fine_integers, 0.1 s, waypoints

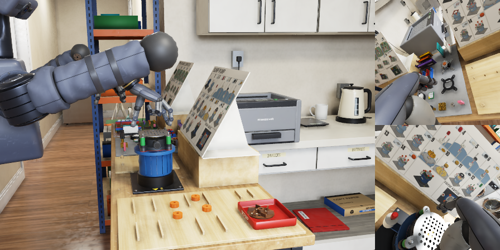R 472 -67 209, 0 -2 -100, 93 -36 1, 96, tips 15 -12 123, 23 104 125, 6 106 125, -10 40 67, -21 39 60. L 471 305 240, 0 0 -100, -100 0 0, 96, tips 15 12 123, 21 -106 124, 4 -106 125, -13 -107 122, -28 -104 102. Base. Camera -62 -1149 446, 52 83 -20, 85 -53 -1
47224,-6713,20928,25679,17711,-169,9600,1482,-1183,12310,2342,10384,12495,608,10642,12546,-986,3970,6694,-2081,3911,5982,47139,30512,24000,22212,-22211,-9,9600,1509,1200,12309,2107,-10566,12423,400,-10620,12530,-1251,-10689,12155,-2812,-10440,10220,0,0,0

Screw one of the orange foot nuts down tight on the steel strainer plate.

47202,-7108,21415,25285,18266,-165,9213,1482,-383,12510,2342,9984,12595,608,10242,12546,-988,3975,6694,-2155,3913,5896,47165,30421,23925,22213,-22212,-10,9600,1510,1197,12310,2107,-10566,12423,400,-10620,12530,-1251,-10689,12155,-2812,-10440,10220,-1,34,-7
